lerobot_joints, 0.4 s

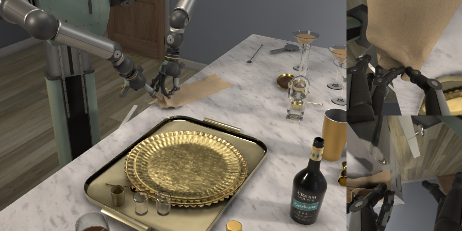R joints 95 -4 -120 101 -24 12 -11, 300 220 32, -35 51 -79, -87 -48 8, 78, tips 0 -49 145, 23 103 129, 0 47 147, -23 102 129. L joints -50 114 26 133 -47 -5 -11, 390 288 45, 12 -20 -97, 92 40 3, 0, tips 0 11 144, 23 -78 145, 0 -5 146, -23 -77 145. Torso joints 816. Camera 1801 -417 861, -77 40 -50, 46 89 0
{"right_j1.pos": 94.7, "right_j2.pos": -3.6, "right_j3.pos": -120.0, "right_j4.pos": 100.9, "right_j5.pos": -23.5, "right_j6.pos": 12.2, "right_j7.pos": -10.8, "right_grip.pos": 62, "right_thumb_x.pos": 0.0, "right_thumb_y.pos": -48.8, "right_thumb_z.pos": 145.1, "right_index_x.pos": 23.0, "right_index_y.pos": 102.7, "right_index_z.pos": 129.1, "right_middle_x.pos": 0.0, "right_middle_y.pos": 47.1, "right_middle_z.pos": 146.5, "right_ring_x.pos": -23.0, "right_ring_y.pos": 102.5, "right_ring_z.pos": 129.0, "left_j1.pos": -49.6, "left_j2.pos": 114.2, "left_j3.pos": 26.1, "left_j4.pos": 133.1, "left_j5.pos": -46.7, "left_j6.pos": -5.0, "left_j7.pos": -11.3, "left_grip.pos": 0, "left_thumb_x.pos": 0.0, "left_thumb_y.pos": 11.1, "left_thumb_z.pos": 143.6, "left_index_x.pos": 23.0, "left_index_y.pos": -77.9, "left_index_z.pos": 144.8, "left_middle_x.pos": 0.0, "left_middle_y.pos": -4.9, "left_middle_z.pos": 146.1, "left_ring_x.pos": -23.0, "left_ring_y.pos": -77.5, "left_ring_z.pos": 145.3, "t1.pos": 815.6}

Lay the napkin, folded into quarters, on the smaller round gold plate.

{"right_j1.pos": 94.1, "right_j2.pos": -3.3, "right_j3.pos": -120.2, "right_j4.pos": 100.8, "right_j5.pos": -23.2, "right_j6.pos": 12.6, "right_j7.pos": -11.1, "right_grip.pos": 63, "right_thumb_x.pos": 0.0, "right_thumb_y.pos": -49.2, "right_thumb_z.pos": 145.1, "right_index_x.pos": 23.0, "right_index_y.pos": 103.1, "right_index_z.pos": 129.1, "right_middle_x.pos": 0.0, "right_middle_y.pos": 47.5, "right_middle_z.pos": 146.5, "right_ring_x.pos": -23.0, "right_ring_y.pos": 102.6, "right_ring_z.pos": 129.0, "left_j1.pos": -52.1, "left_j2.pos": 118.0, "left_j3.pos": 26.9, "left_j4.pos": 132.6, "left_j5.pos": -46.4, "left_j6.pos": -5.8, "left_j7.pos": -9.5, "left_grip.pos": 31, "left_thumb_x.pos": 0.0, "left_thumb_y.pos": 34.2, "left_thumb_z.pos": 144.6, "left_index_x.pos": 23.0, "left_index_y.pos": -97.3, "left_index_z.pos": 133.2, "left_middle_x.pos": 0.0, "left_middle_y.pos": -31.9, "left_middle_z.pos": 146.1, "left_ring_x.pos": -23.0, "left_ring_y.pos": -96.7, "left_ring_z.pos": 133.5, "t1.pos": 815.6}
